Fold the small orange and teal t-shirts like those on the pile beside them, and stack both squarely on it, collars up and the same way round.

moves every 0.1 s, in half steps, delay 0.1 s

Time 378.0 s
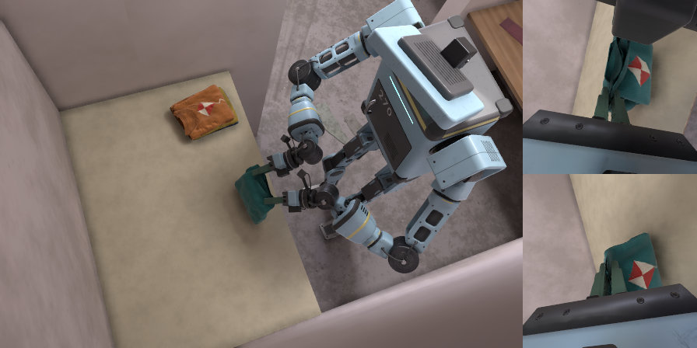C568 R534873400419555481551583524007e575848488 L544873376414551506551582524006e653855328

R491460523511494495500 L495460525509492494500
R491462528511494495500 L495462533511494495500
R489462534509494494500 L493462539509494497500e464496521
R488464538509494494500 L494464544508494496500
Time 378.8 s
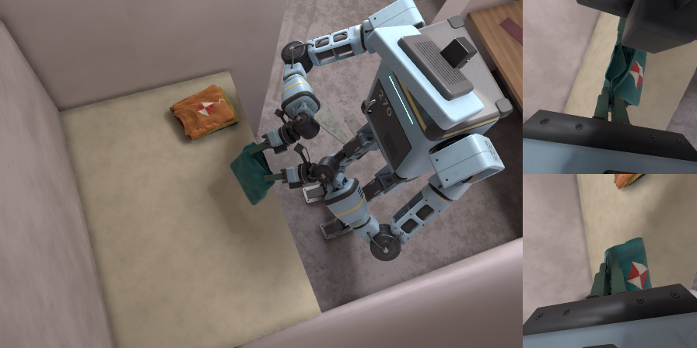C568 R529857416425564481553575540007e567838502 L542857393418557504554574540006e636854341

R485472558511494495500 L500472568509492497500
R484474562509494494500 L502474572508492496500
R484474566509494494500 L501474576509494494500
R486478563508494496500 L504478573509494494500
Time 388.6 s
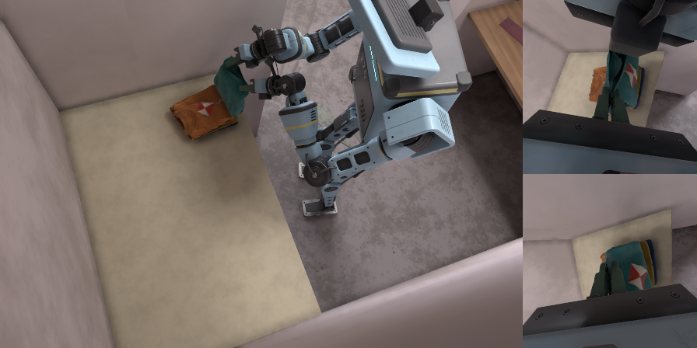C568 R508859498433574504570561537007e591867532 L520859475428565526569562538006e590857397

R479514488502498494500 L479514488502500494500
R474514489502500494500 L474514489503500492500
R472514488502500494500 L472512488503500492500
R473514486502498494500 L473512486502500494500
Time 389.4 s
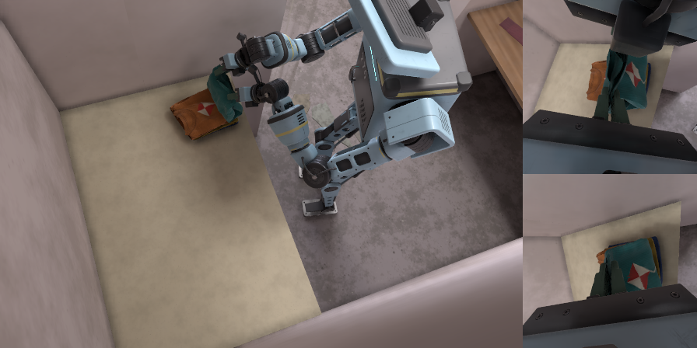C568 R497865493440580505574553540007e584861527 L510865470435571527575553540006e588855397

R477520488500498489500 L476520490502498488500
R477522488500498489500 L474522489501498490500
R476524490501498490500 L474524489501498490500
R476522490501498490500 L477524488501498490500
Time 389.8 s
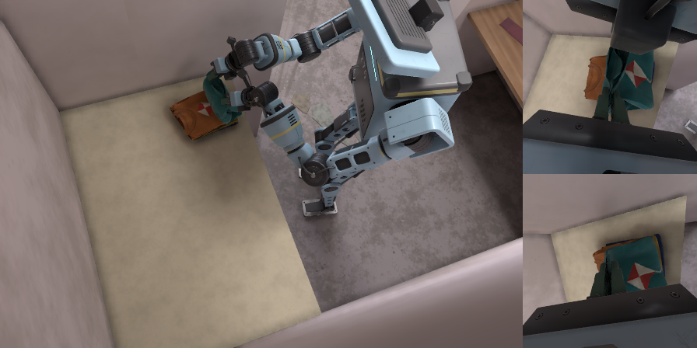C568 R491870490448585505578546542007e579855523 L504870467441576527578546542006e585852398

R485514495 L487514493500498494500
L496504499
hold
hold
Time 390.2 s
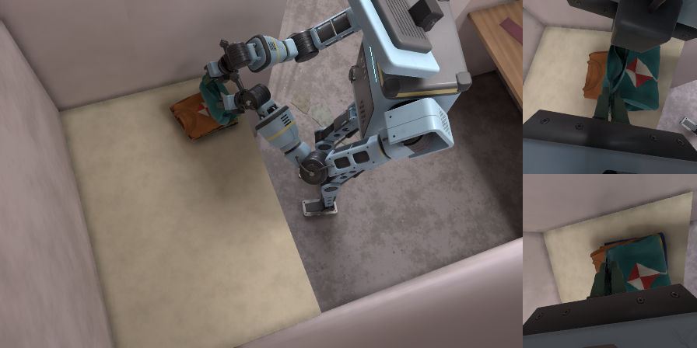C568 R489873489451587505580543543007e577854522 L501873466444578526580543543006e585852399

R500500500
hold
hold
hold
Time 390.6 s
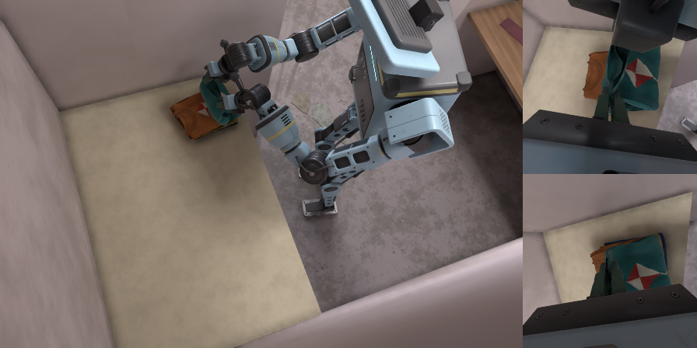C568 R489873489451587505580543543007e578854522 L501873466444578526580543543006e585852399

L500500500501500498500
R500500500501500498500
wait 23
L502500501
R502500501 L504500501 B501500500
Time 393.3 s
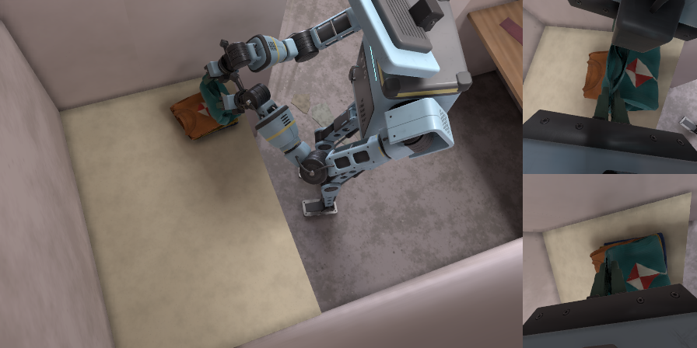C568 R489873489451587505580542543007e577854522 L501873466444579526580542543006e585852399

R506500502 L506500502 B502501500
R508500503 L508500503 B504501500
R509500503 L510500501 B505501500
R511500504 L511500504 B507502500
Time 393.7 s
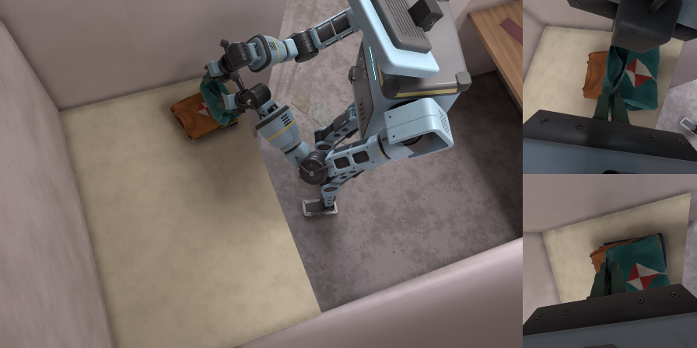C568 R489873489451587505580542543007e577855522 L502873466444579526580542543006e584852398

R515502505 L515500505 B508502500
R518500504 L517502506 B509502500
R519502507 L519502507 B510502500
R521500507 L523500508 B511503500
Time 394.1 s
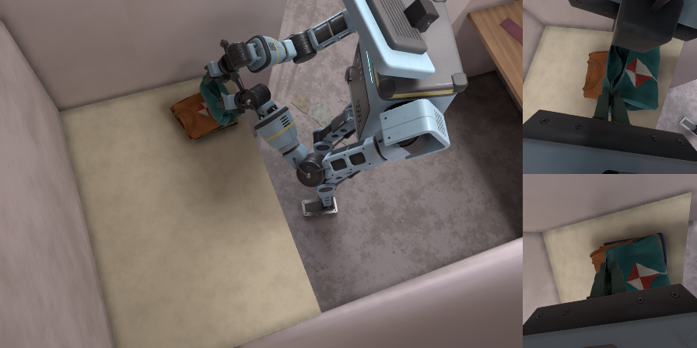C568 R489873489451587505580542543007e575857523 L501873466444579526580542543006e581854397

R523500508e518516504 L523500508 B511503501
R525500509e520518505 L525500509 B512503501
R526500509 L526500509 B514503500
R528502510 L528502510 B515503500
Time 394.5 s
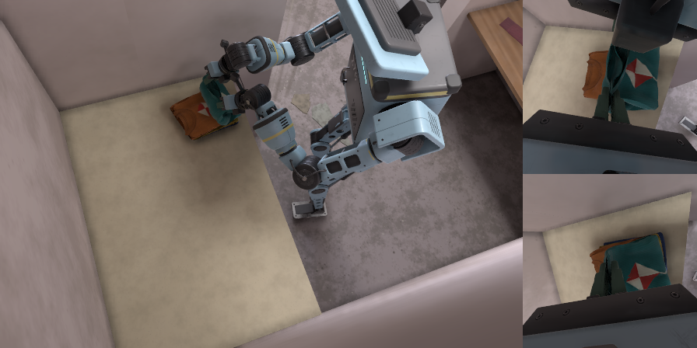C568 R489873489451587505580543543007e574861522 L502873466444579526580542543006e578856395

R528502510 L528502510 B515504500
R531500509 L530500511 B515504500
R533500509 L533500509 B515504500
R532500511 L533500509 B516504500
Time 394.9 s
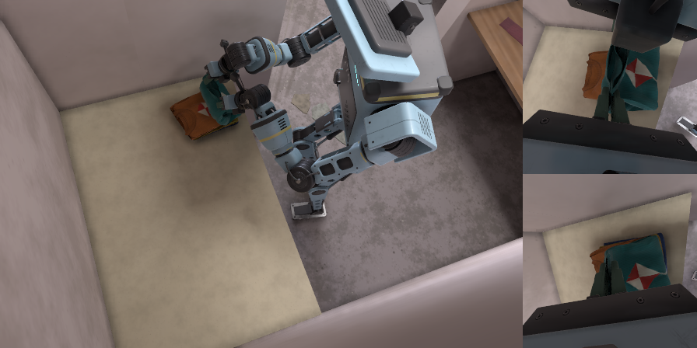C568 R489873489451587505580543543007e571865523 L502873466444579526580542543006e574858392

R530502512 L530500511 B516504500
R530500511 L530502511 B517504500
R533500509 L532502511 B516504501
R531500509 L532500511 B516504501
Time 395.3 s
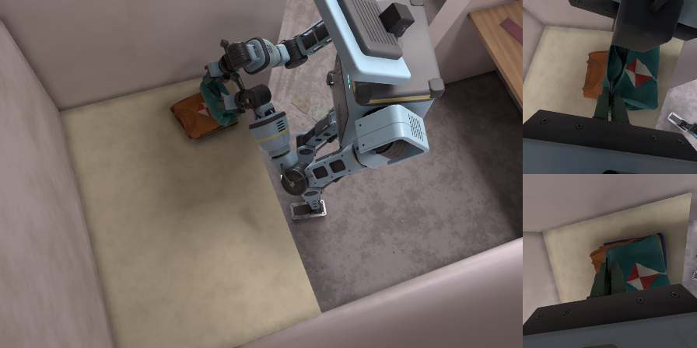C568 R489873489451587505580543543007e568868523 L502873466444579526580542543006e569860390

R532500511 L532500511 B516503500
R530500511 L530500511 B515503500
R528502510 L528500512 B515504500
R528500510e520512505 L528500510 B514504500
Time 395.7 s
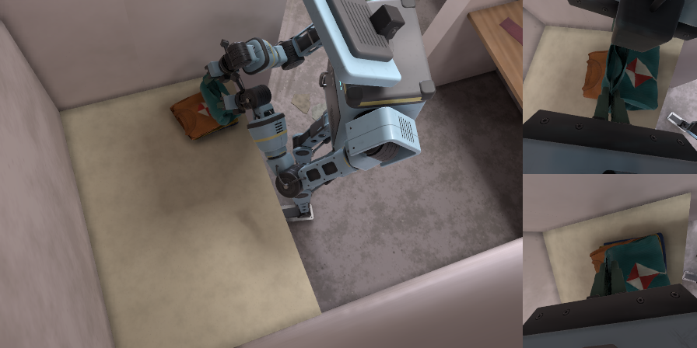C568 R489873489451587505580543543007e566870523 L502873466444579526580542543006e565862389

R527500507e520512503 L527500507 B513503500
R525500507 L526500509 B513503500
R522500510 L524498511 B512503500
R520502509 L521500507 B511503500
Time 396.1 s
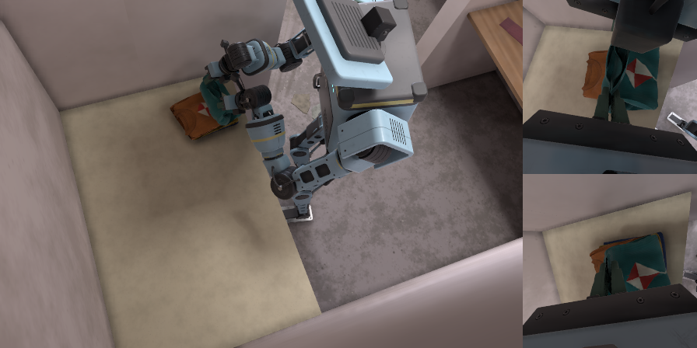C568 R489873489451587505580543543007e565872523 L502873466444579526580542543006e562864388

R519500507 L520500505 B510502500
R520500505 L519500507 B509502500
R515500505 L514500507 B507502500
R511500504 L511500504 B506501500
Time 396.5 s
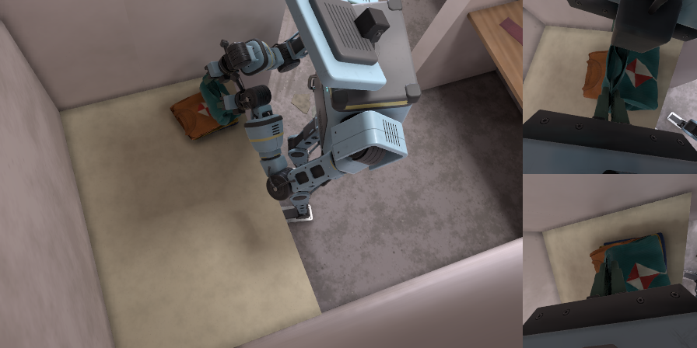C568 R489873489451587505580542543007e563874523 L502873466444579526580542543006e559865388

R509500503 L510500501 B505501501
R508500503 L508500503 B504501501
R506500502 L506500502
hold
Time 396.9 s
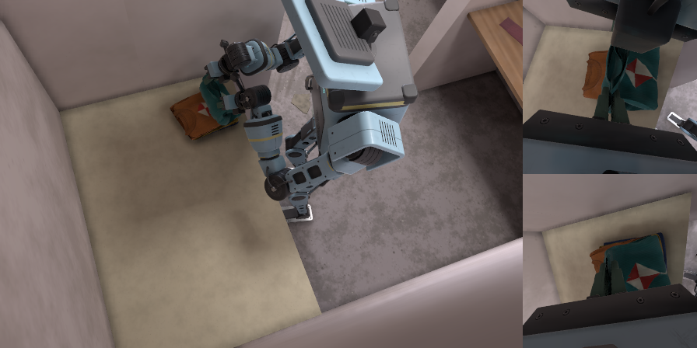C568 R489873489451587505580542543007e562874523 L501873466444579526580542543006e558865387

hold
hold
hold
hold
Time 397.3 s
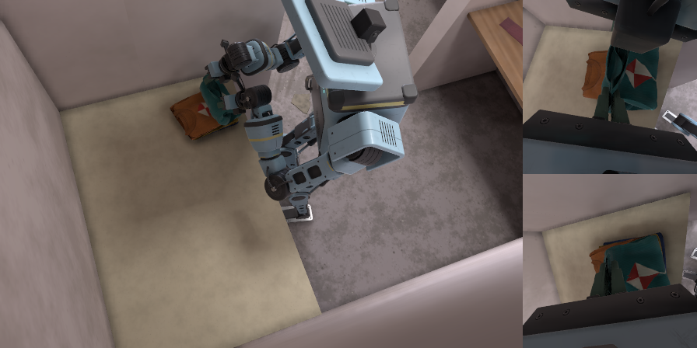C568 R489873489451587505580542543007e562874523 L502873466444579526580542543006e558866387

hold
R489510496502500494500 L489510496502500494500
R478522490505500487500 L478522490505500487500
R472526488505498485500 L471526486505498485500
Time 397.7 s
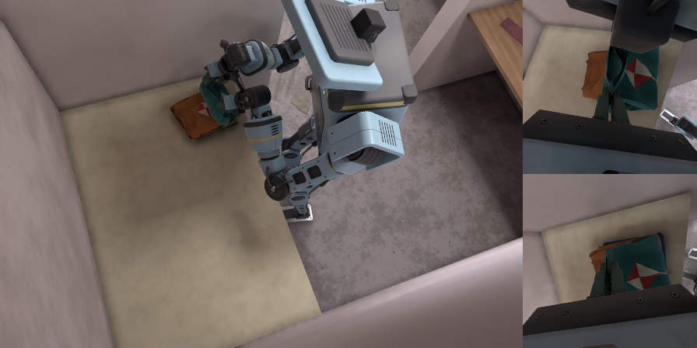C568 R489874489453588505580541543007e561874523 L501874466445579527580541544006e558865387

R473524486503498484500 L471524487505498485500
R474522489503498484500 L474524489505500485500
R476522489505498487500 L476524489505500485500
R476524489505500487500 L476524489503500486500
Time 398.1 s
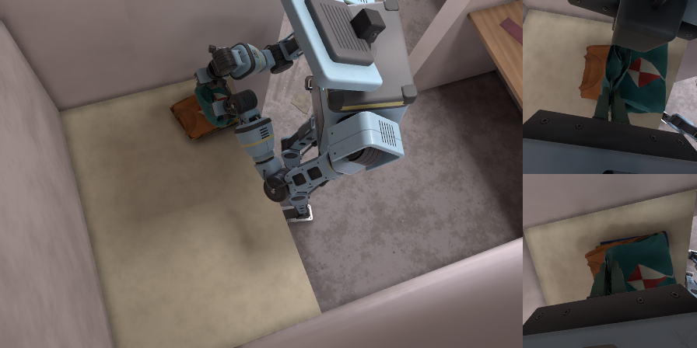C568 R482880486464593508584528546007e554870518 L494880463456585530584528546006e556864386

R474524489503500484500 L476522489503500484500
R476522489506500483500 L476522489506498483500
R476522489507500479500 L476522489509498480500
R476524489508498477500 L476524489510500478500
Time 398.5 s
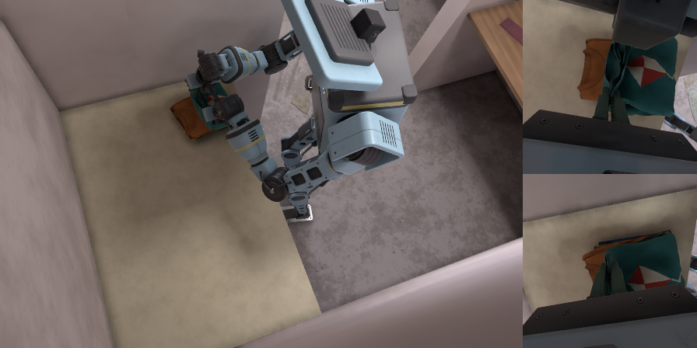C568 R477885483476596512587516547007e547865513 L489885460466588532587516547006e554863387

R478522490507498479500 L476522489508500477500
R481520489507500479500 L480522491507500479500
R482518491507500479500 L482518491509500480500
R484516492507500481500 L484516492507500481500
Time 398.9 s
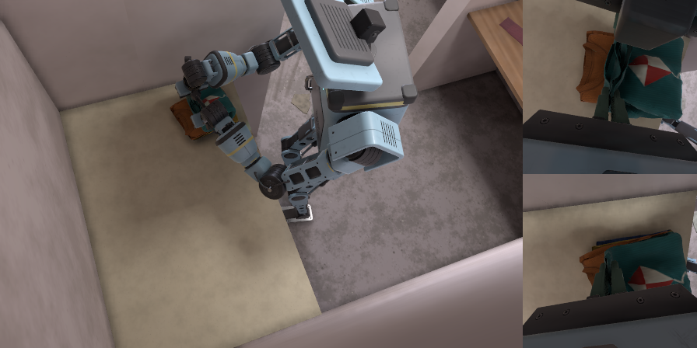C568 R472890481492598518588498547007e539857508 L484890458481590538588499547006e551860389

R486516493506500483500 L486516493506500483500
R487514493505500485500 L487514493505500485500
R489510496507500487500 L489510494505500485500
R494504498503500492500 L494504498
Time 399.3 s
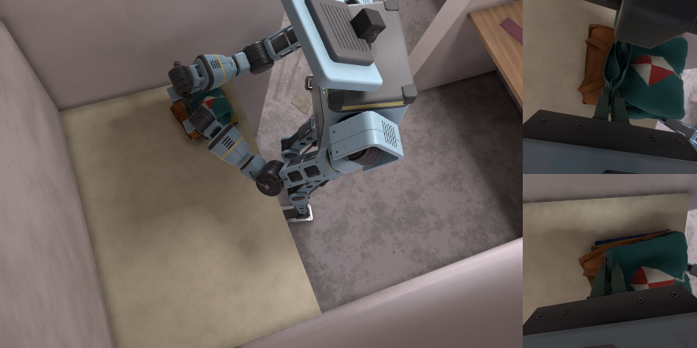C568 R469893480504597522587486547007e534851504 L481893457491590542587487547006e549858390

hold
hold
R500500500 L500500500
hold
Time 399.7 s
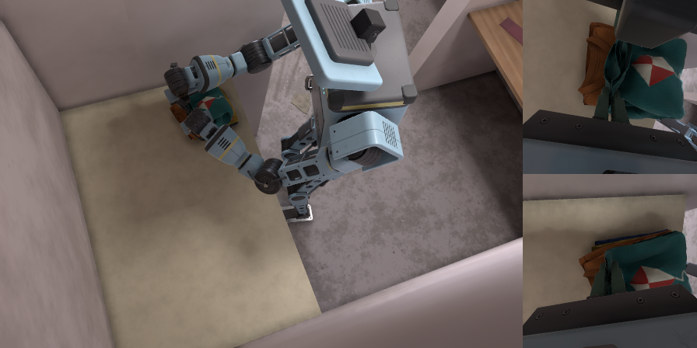C568 R468893479507597523587483547007e532848503 L481893457494590543587483547006e547857391

hold
hold
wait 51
R500500500502500501505 L500500500501500498505
R498500499502500501504 L498500499
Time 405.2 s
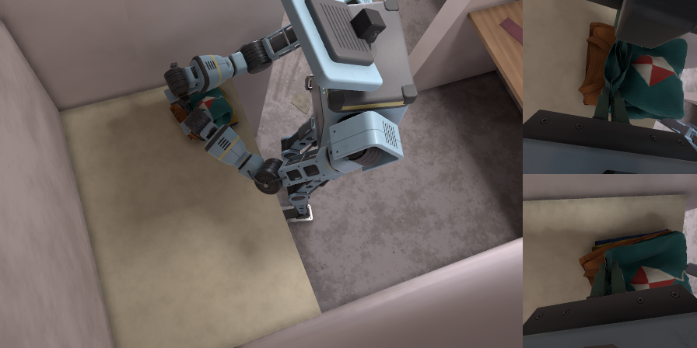C568 R468893479507597524587483547012e532848503 L480893456495590543587483547011e547857391

R494500498500500500509 L497500497500500500510
R492498497 L495498496
R493498495500500500517 L493498495502500501511
R491498495 L491498495
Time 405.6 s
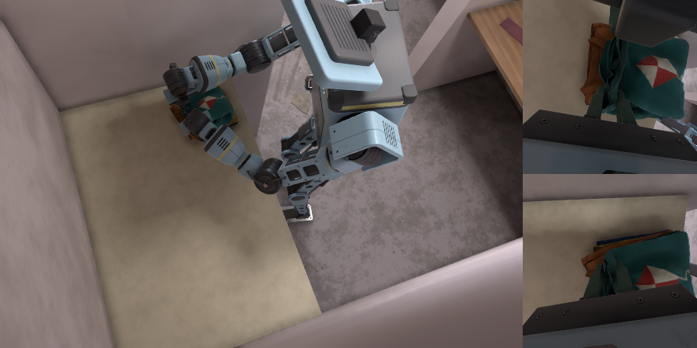C568 R467893479507597524587483547028e531847502 L480893456495590543587483547028e547857391

R489496494 L491498495
R487492493499500504500 L487492493497500503500
R486490493495500509500 L486488493495500507500
R484486492494500511500 L482484491495500509500
